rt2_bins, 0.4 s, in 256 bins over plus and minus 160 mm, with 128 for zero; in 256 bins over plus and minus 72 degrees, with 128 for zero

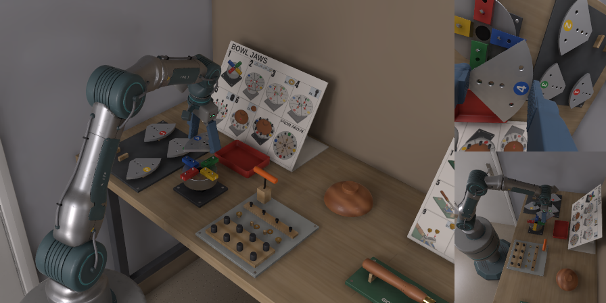R 586 -232 125, 15 16 -98, 65 73 22, 84. Base. Camera -977 -443 1202, 81 6 -59, 6 -100 -1

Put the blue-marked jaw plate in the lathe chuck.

0 113 149 125 128 129 128 48 128 128 128
